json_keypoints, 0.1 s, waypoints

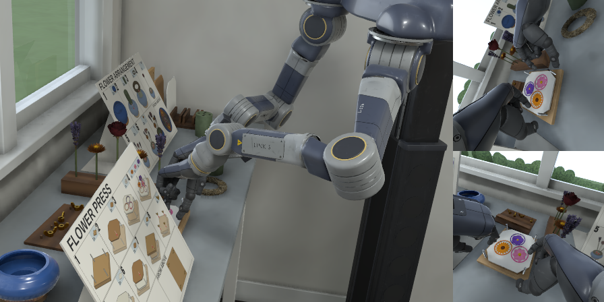R 461 -12 85, 14 40 -91, 94 -34 0, 38, tips 15 10 124, 15 83 125, 6 44 74, -10 40 66, -22 39 59. L 502 105 88, 22 12 -97, -50 87 0, 18, tips 15 -23 125, 15 -70 126, 6 -44 74, -10 -40 66, -22 -39 60. Base. Camera 695 1326 730, -22 -90 -37, -97 21 9
{"right": {"points": [444.4, -59.5, 193.7, 433.8, -1.9, 85.0, 488.5, -21.4, 84.9], "thumb": [15.2, 10.1, 124.3], "index": [15.0, 82.7, 125.2], "middle": [6.2, 43.7, 74.1], "ring": [-9.7, 40.3, 65.8], "little": [-21.7, 39.4, 59.2]}, "left": {"points": [475.2, 90.3, 203.9, 492.6, 121.9, 87.8, 511.7, 88.7, 88.0], "thumb": [14.8, -23.3, 124.7], "index": [15.3, -69.6, 125.7], "middle": [6.1, -43.6, 74.2], "ring": [-9.9, -40.0, 65.9], "little": [-21.6, -39.3, 59.5]}, "base": [0.0, 0.0, 0.000]}

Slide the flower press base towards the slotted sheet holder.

{"right": {"points": [452.3, -32.0, 194.2, 439.7, 25.5, 85.7, 495.0, 7.9, 85.5], "thumb": [15.1, 10.2, 124.3], "index": [15.0, 82.9, 125.2], "middle": [6.2, 43.7, 73.6], "ring": [-9.7, 40.3, 65.9], "little": [-21.0, 39.7, 58.3]}, "left": {"points": [473.4, 117.8, 204.1, 489.4, 150.5, 88.2, 509.8, 118.3, 88.2], "thumb": [14.8, -23.2, 124.7], "index": [14.4, -69.7, 125.9], "middle": [6.1, -43.4, 74.7], "little": [-21.4, -39.3, 59.6]}, "base": [-5.3, -5.0, -0.035]}
